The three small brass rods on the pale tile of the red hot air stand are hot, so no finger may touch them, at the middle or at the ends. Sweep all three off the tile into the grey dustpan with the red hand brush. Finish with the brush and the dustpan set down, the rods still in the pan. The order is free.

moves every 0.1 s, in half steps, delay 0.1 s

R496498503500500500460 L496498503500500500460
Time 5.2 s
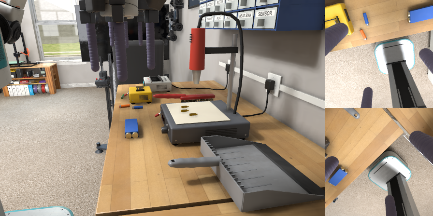C519 R481518365500600500512500401116e403490316 L466515487500600500512500401116e378415513

R503504504500500500460 L503506504500500498460
R513516503500500500460 L511518504501500494460
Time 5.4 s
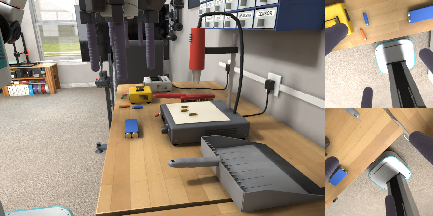C519 R481519365500600500512500401107e403490316 L466516487500600500512500401109e378415513

R529534504500498500472 L526538507502500489473
R546554505 L543556510501500485500
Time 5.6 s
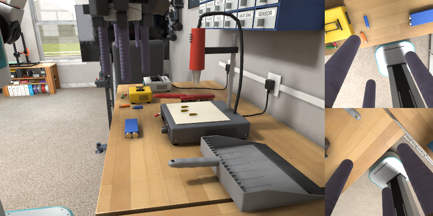C519 R483521365500600500513500401069e404491316 L468518487503600501512500401076e379415513

R557566507 L553568512500500482500
R561570510500498498500 L556574513502500479500
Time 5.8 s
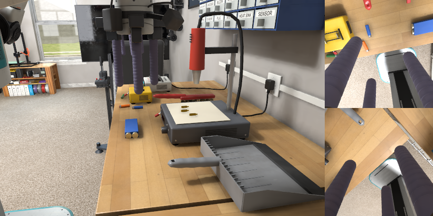C519 R489528365499600500513500401066e407493318 L474526488509600501512500401070e382417512

R561570510 L554576513504500479500
R559570508500498498500 L553574512503500477500
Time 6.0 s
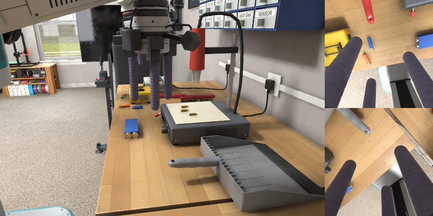C519 R496537366499600500514500401066e411496321 L481534489516599502512500401070e387420510

R558572506500498498500 L555574511501500477500
R561572508 L556574513501500477500
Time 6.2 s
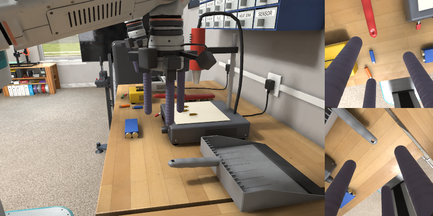C519 R503545367499600500515500401066e415499325 L487543490524597503512500401070e391423507

R561570510500498498500 L556572513501500477500
R557566509 L553568512502500479500
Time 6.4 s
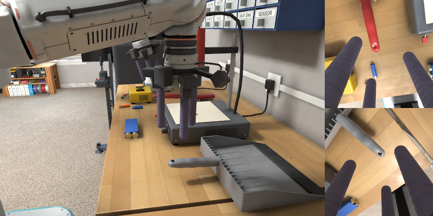C519 R510553368499600500515500401066e419503330 L493551491531595504512500401070e396428505

R544554505499498496500 L543556510503500483500
R531534504499498496500 L528536507501500485500
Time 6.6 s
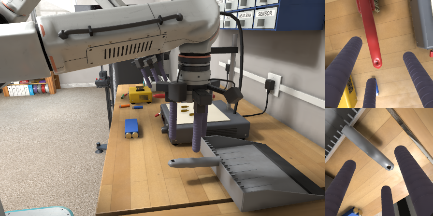C519 R516561368499600500516500401066e423505336 L499559493537593505512500401070e401433502

R515516503 L513516505
R503502504 L501504504501500496500
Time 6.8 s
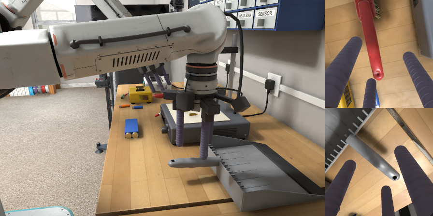C519 R520564369499600500517500401066e425507339 L502563493541591505512500401070e404436499

L498498502
hold
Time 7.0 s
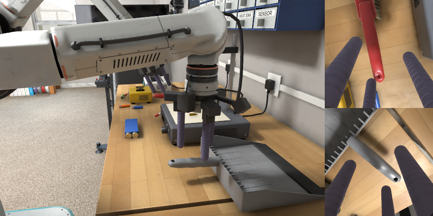C519 R520565369500600500517500401066e425507340 L502563493542591505512500401070e404437499

hold
hold
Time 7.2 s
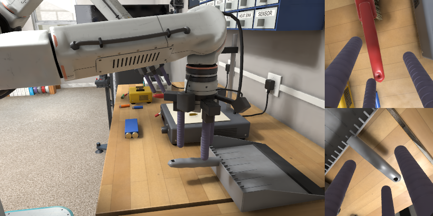C519 R520565369500600500517500401066e425508340 L502563493542591505512500401070e404437498

L496498503
R495494503 L495496503
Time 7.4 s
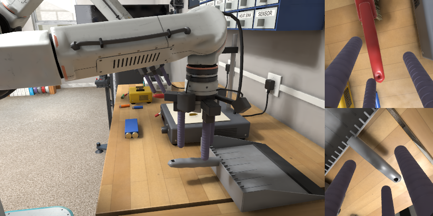C519 R520565369500600500517500401066e425508340 L502563493542591505512500401070e404437498

hold
hold
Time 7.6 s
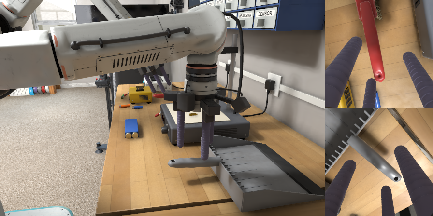C519 R520564369500600500517500401066e425507339 L502563493542591505512500401070e404437498

L498498502
hold
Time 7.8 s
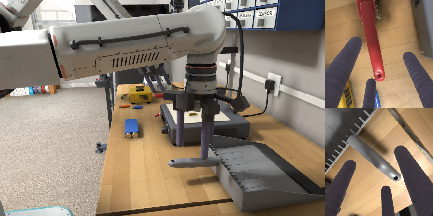C519 R519564369500600500517500401066e425507339 L502563493542591505512500401070e404437498

R498498502 L498500502
R498508502 L500510502
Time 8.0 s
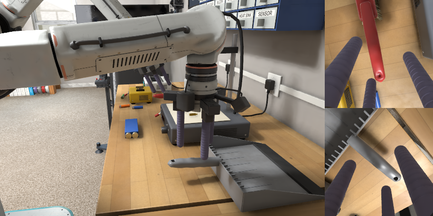C519 R520564369500600500517500401066e425507339 L502563493542591505512500401070e404437499

R496522503 L503522504
R496540503 L509536502
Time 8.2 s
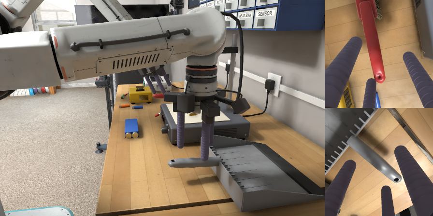C519 R520566369500600500517500401066e425508340 L503565494542591505512500401070e404437498

R498552502 L515546503
R498550502 L515548503
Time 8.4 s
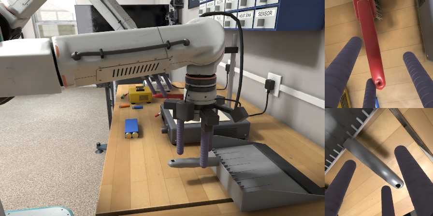C519 R520571369500600500517500401066e425510340 L504569494542591505512500401070e407440498

R498542502 L511538504
R496526501 L507524503
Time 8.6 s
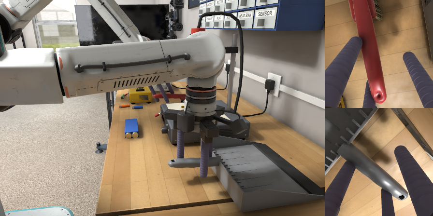C519 R520577369500600500517500401066e425513341 L506575494542591505512500401070e410445498

R494514501 L503512504
R496504501 L500504502
